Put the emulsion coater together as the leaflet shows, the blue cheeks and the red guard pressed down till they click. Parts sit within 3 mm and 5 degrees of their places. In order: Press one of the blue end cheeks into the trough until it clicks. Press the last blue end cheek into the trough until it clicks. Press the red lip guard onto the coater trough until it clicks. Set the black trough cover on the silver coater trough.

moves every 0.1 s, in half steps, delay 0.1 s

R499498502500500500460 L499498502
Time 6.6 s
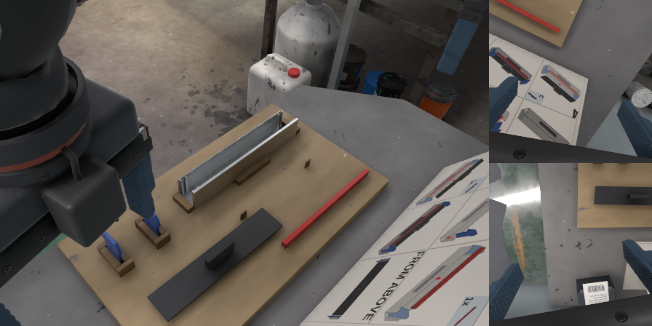C548 R476572286500600500553500585110e354536253 L576578372500600500553500585110e525541487

R498502515500502500460
R496510534500502500460
R494520559500504500460
R493528578500508500460e527492510
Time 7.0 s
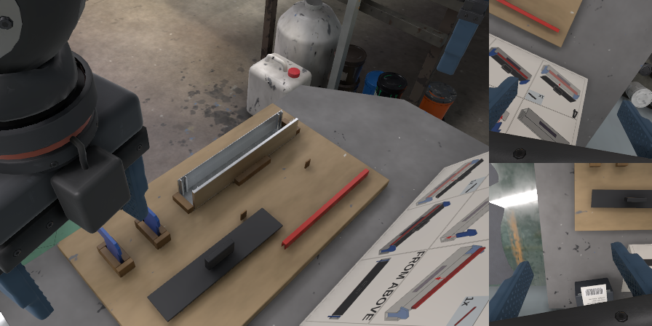C548 R475574290500600500554500584076e355536253 L576578372500600500553500585110e525541487

R492538593500512500460e532486513
R494542598500512500478e538488513
R494550600500512500500e543490514
R494552592500510500500e545492514 L498498500
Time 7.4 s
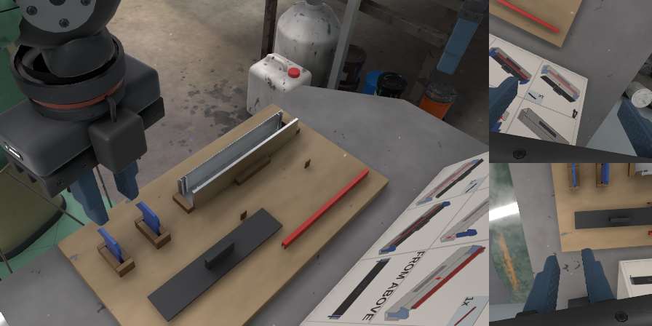C548 R475582309500600500561500579026e359533256 L576578372500600500553500585110e525541487

R494560590502512500500e549494515
R492564584502512500500e550496512
R492574576502512500500e552502512
R494578565500510498500e554508509
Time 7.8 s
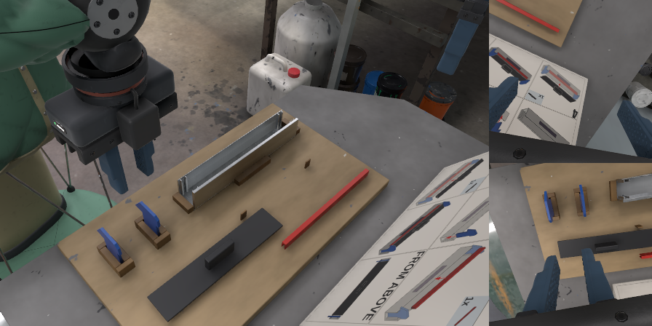C548 R474596326500600500567500574026e366530259 L576578372500600500553500585110e525541487

R495584553500510500500e553514505
R495580536502508500500e546520501
R497570519e538524497
R496550507
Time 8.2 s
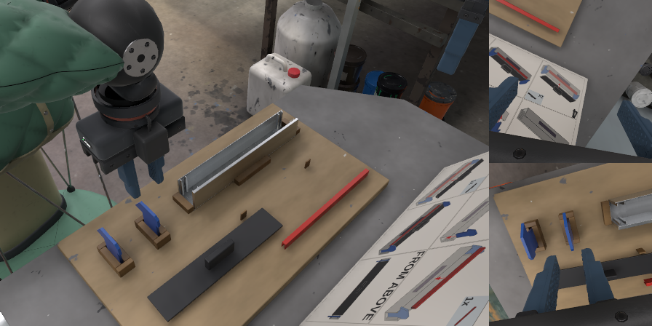C548 R474613336500600500572500570026e375531261 L577578372500600500553500585110e525541487

R497530503
R496510501
L496496501
hold
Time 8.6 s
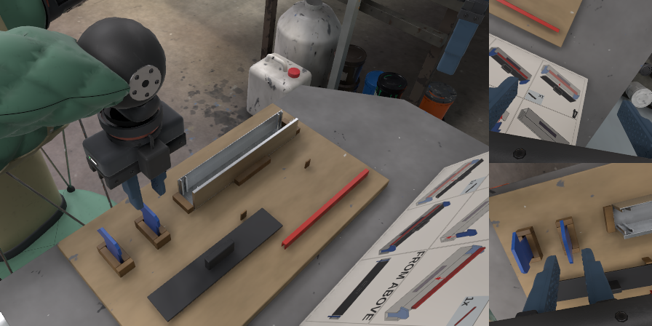C548 R473619337500600500572500570026e378534260 L576578372500600500553500585110e525541487

hold
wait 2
R496496499
hold
hold
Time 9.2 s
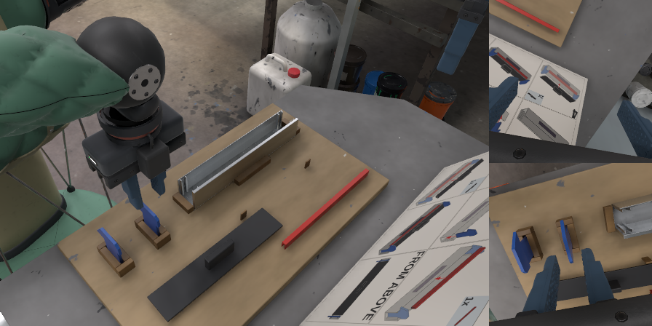C548 R473618337500600500572500570026e377534260 L576578372500600500553500585110e525541487

R498498499
R498512499
R495528497500498500500
R495542497e519520495
R495546497500498500500
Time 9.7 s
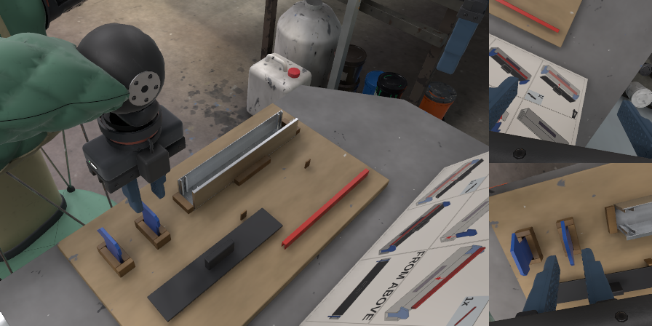C548 R473621336500600500571500570026e378535259 L576578372500600500553500585110e525541487

R496538499
R496526501500500500474
R498510500
R498504500
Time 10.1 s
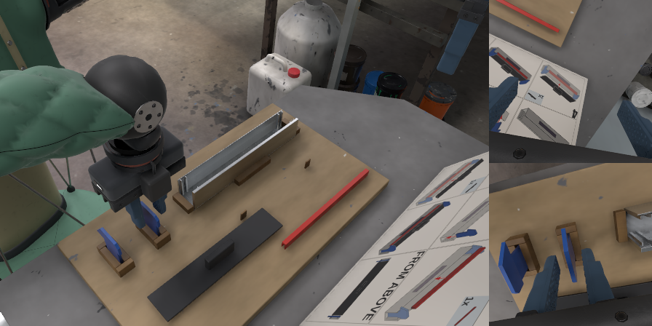C548 R473629336500600500571500571026e380538258 L576578372500600500553500585110e525541487

hold
hold
hold
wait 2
R496476501
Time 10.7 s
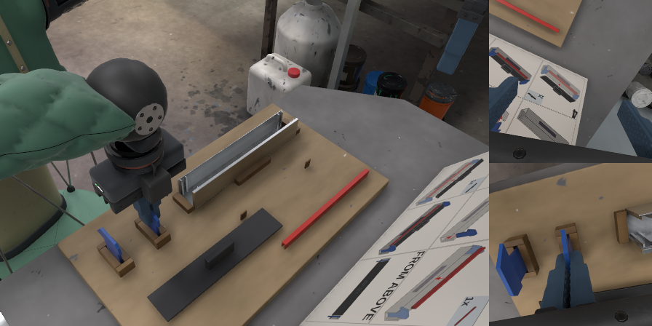C548 R473630336500600500571500570003e381538258 L576578372500600500553500585110e525541487

R498452500e495488505
R504432507e497478511
R508428516e509476518
R520442532e531480525
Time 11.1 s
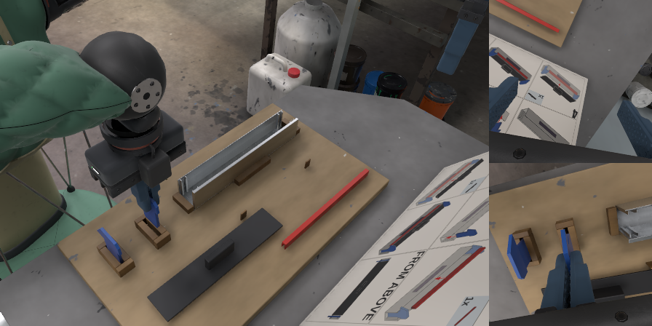C548 R474620337500600500571500570003e378535259 L576578372500600500553500585110e525541487

R532460546e551482532
R542482560e572488540
R547496563e579492542
R536508553
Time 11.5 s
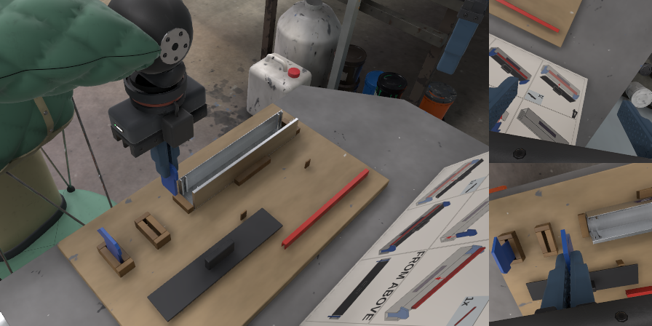C548 R482614348499600500571501570003e390529268 L577578372500600500553500585110e525541487

R523512535
R508510516
hold
hold
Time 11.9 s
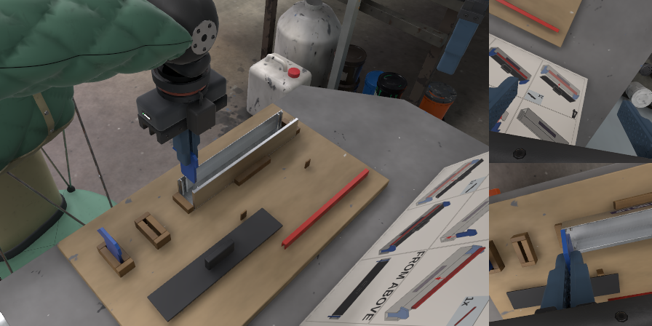C548 R486616353500600500571500570003e395529271 L576578372500600500553500585110e525541487

hold
R498504499
R498512499500498500500
R498520499
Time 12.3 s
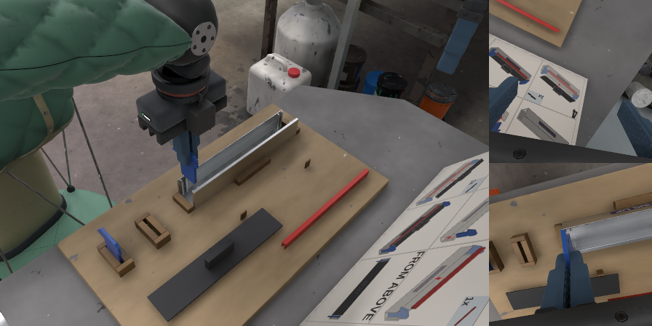C548 R486617353500600500571500571003e395529271 L576578372500600500553500585110e525541487

R498524499
R496530499e518516500
R496536501
R496536501
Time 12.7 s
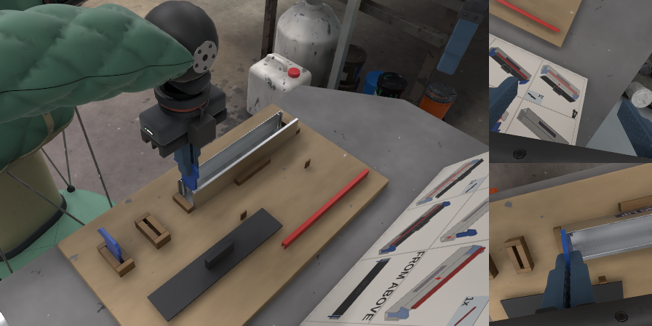C548 R486623353500600500570500571003e397531270 L576578372500600500553500585110e525541487

R498534500
R498526499
R498520499
R498514499
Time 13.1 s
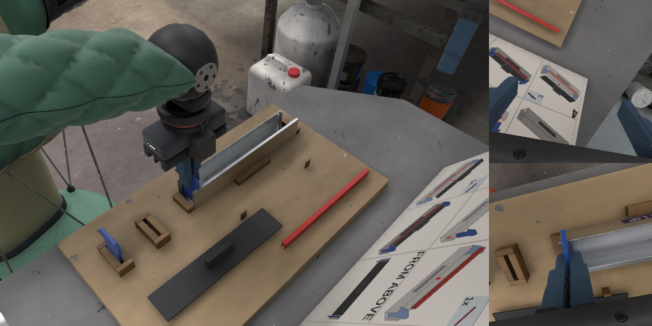C548 R486629353500600500570500571003e400534270 L576578372500600500553500585110e525541487

R498514499
hold
hold
R498508499
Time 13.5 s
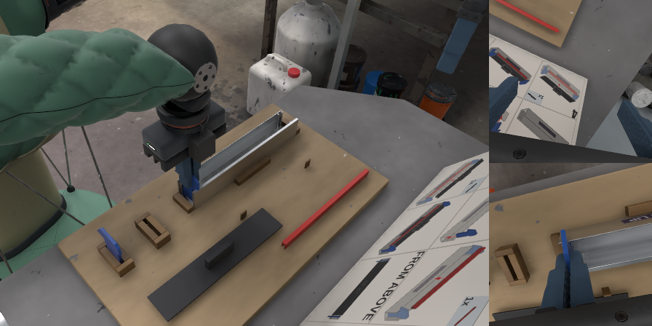C548 R486629353500600500570500571003e400534269 L576578372500600500553500585110e525541486

R498500499
R498494499e505500503
R498488499
R496488501
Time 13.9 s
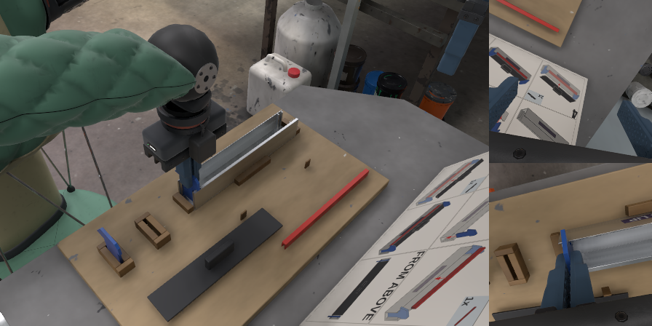C548 R486629353500600500570500571003e399534269 L577578372500600500553500585110e525541486

hold
hold
hold
hold
R498500499
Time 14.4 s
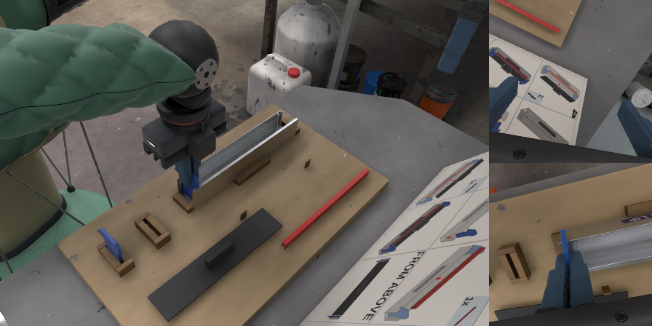C548 R486628353499600500570501571003e399533270 L576578372500600500553500585110e525541487

R498504500501500498523
hold
hold
R498498499
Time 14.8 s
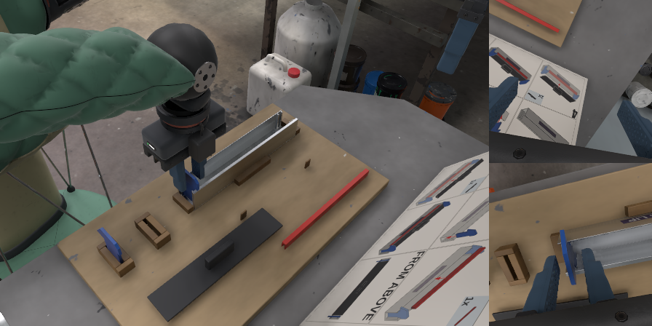C548 R486629353500600500570500571026e399533270 L576578372500600500553500585110e525541487

R498496499
R498476499
R495456497
R487448489
R475454475e468494487
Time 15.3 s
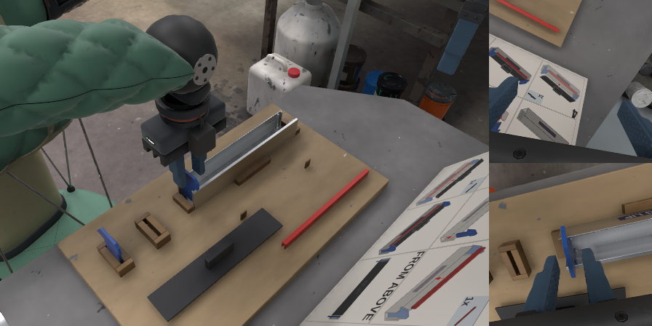C548 R486625353500600500570500571026e398532270 L576578372500600500553500585110e525541487

R457466451e445502470
R440476433e425514455
R428490419e414526445
R427496413e408532447
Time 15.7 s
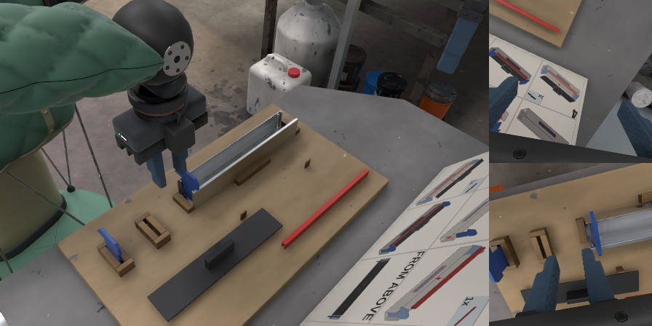C548 R478618344500600500570500571026e385531264 L576578372500600500553500585110e525541487

R431504420e416536451
R440510433498500500500e428538458
R459516452e458532471
R475520473e481524482
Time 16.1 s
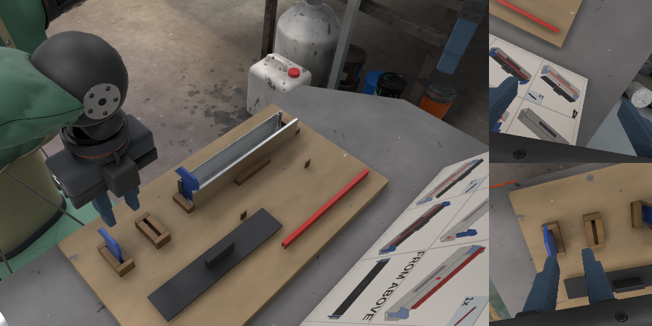C548 R464619328501600500570499571026e365537254 L576578372500600500553500585110e525541487

R489514490
hold
hold
hold
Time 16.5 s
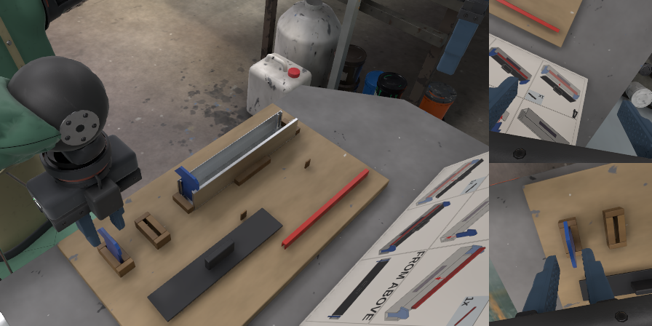C548 R461622324500600500570500571026e361540252 L576578372500600500553500585110e525541487

R498498500
hold
R498504500
R499514502
R499524502
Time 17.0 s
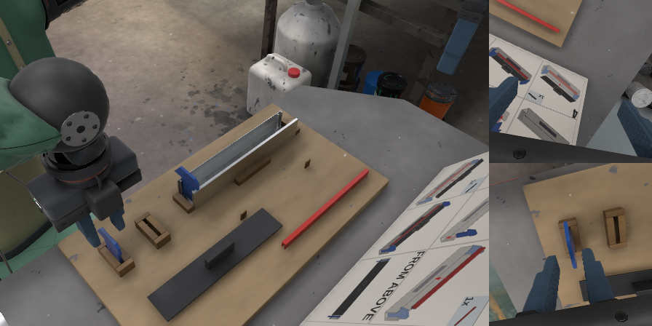C548 R461623324500600500570500571026e361540252 L576578372500600500553500585110e525541487

R498530500
R498528500
R498520500
R498510500500500500474e515506500
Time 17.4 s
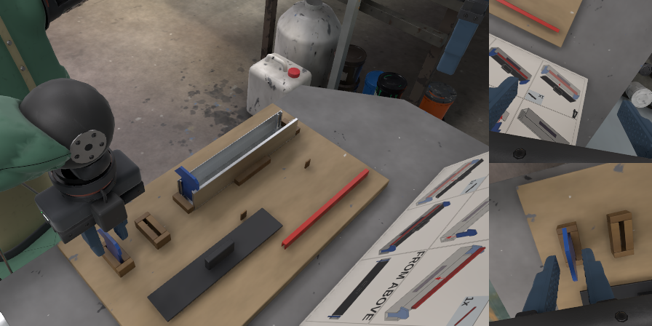C548 R461629325500600500570500571026e363543251 L576578372500600500553500585110e525541487

R498506500e513504501
hold
hold
hold
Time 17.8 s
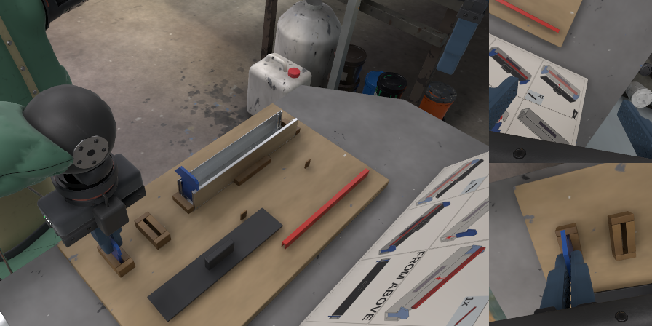C548 R461630325500600500570500571004e364543251 L576578372500600500553500585110e525541487

hold
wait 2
R498474500
R500448502
R507420511e504472516
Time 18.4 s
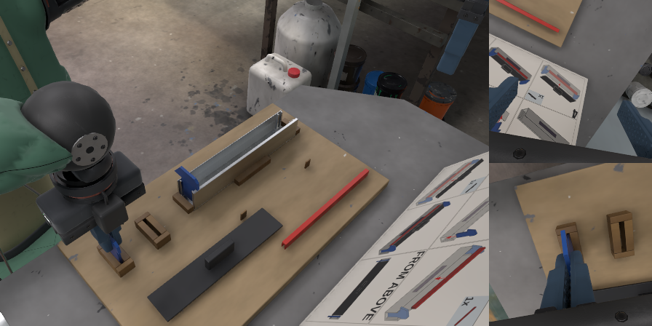C548 R461626324500600500570500571003e363542251 L576578372500600500553500585110e525541487

R519408526e519460526
R539416548e549456537
R558438566e579460544
R571460579e599464551
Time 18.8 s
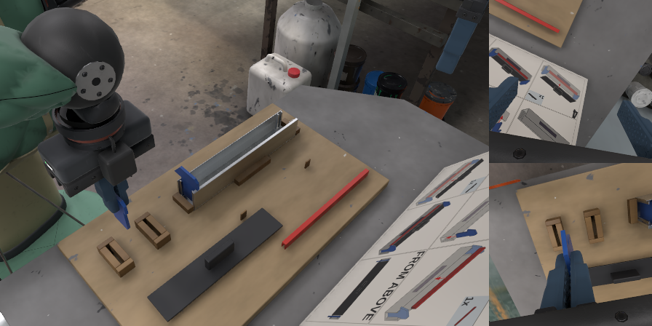C548 R467611331500600500570500571003e365534256 L576578372500600500553500585110e525541487

R575476584e607472556
R575490586e612482559
R573494587e608488560
R573496587e606492562
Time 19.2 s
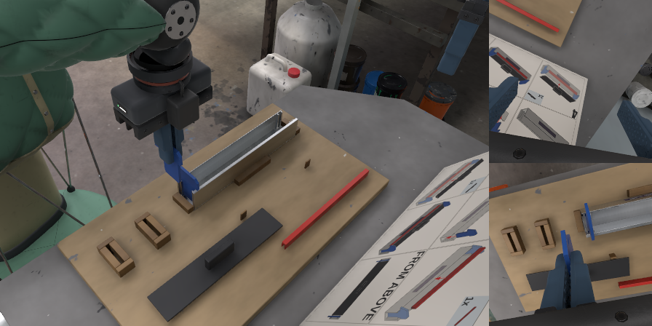C548 R483607348499600499570501571003e385527268 L577578372500600500553500585110e525541486

R575496586e605498566
R575498584e601502567
R575500586e600506570
R575498584e596510571
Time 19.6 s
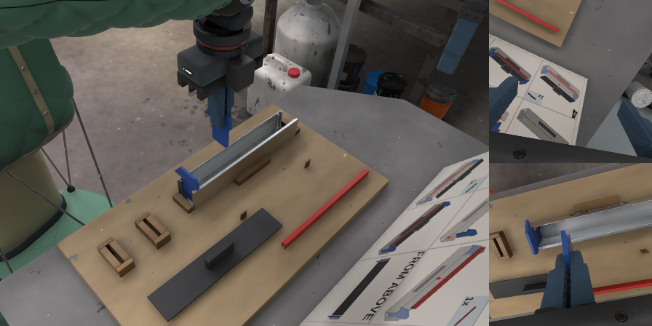C548 R499607365499600499570501571003e405524282 L576578372500600500553500585110e525541487

R575498586e595514575
R572502583e589520577
R572510583e590524579
R566524574e583532570
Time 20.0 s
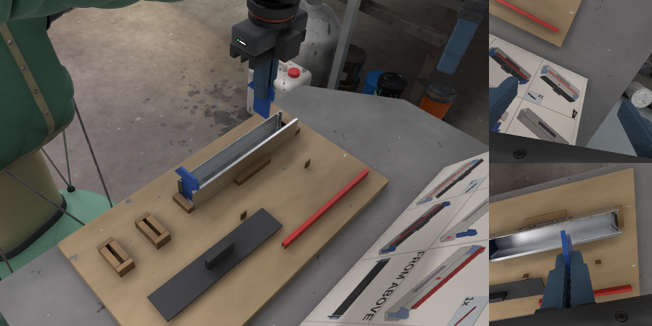C548 R516608383499600499570501571003e423524297 L576578372500600500553500585110e525541487

R557534564e575536562
R535538541
R515534517
R502518501
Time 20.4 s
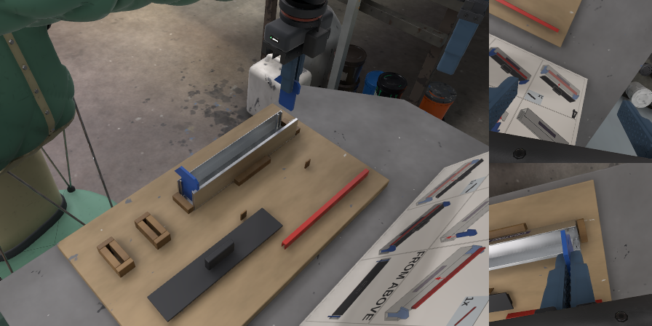C548 R526615394499600499570501571003e436529309 L577578372500600500553500585110e525540486

R498504499
hold
hold
R498504499
